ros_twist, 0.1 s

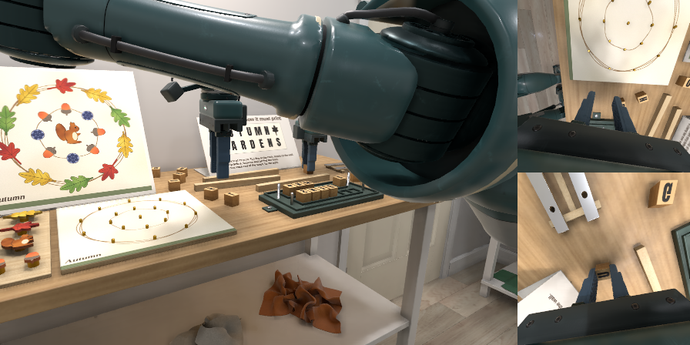R 584 -106 25, 0 0 -100, -97 23 0, 23. L 404 243 92, 1 1 -100, 99 -15 1, 32. Base. Camera -133 480 234, 83 -49 -25, -51 -86 2

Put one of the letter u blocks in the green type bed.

right_twist: {linear: {x: -0.070, y: 0.023, z: 0.105}, angular: {x: 0.00, y: 0.00, z: 0.13}}
right_gripper: {position: 0.000}
left_twist: {linear: {x: 0.000, y: 0.000, z: 0.000}, angular: {x: 0.00, y: 0.00, z: 0.00}}
left_gripper: {position: 0.032}
cmd_vel: {linear: {x: 0.000, y: 0.000}, angular: {z: 0.00}}
